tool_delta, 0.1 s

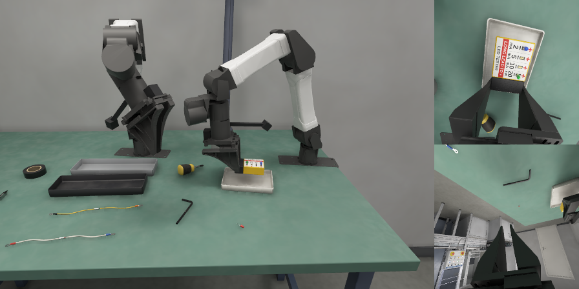R -142 265 564, 54 78 -31, 41 8 91, 14. L 63 390 726, 8 100 -3, -14 -2 -99, 55. Camera 450, 0 41 91, 100 0 0

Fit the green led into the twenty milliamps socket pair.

R500500500500500501499 L498500501500499499490
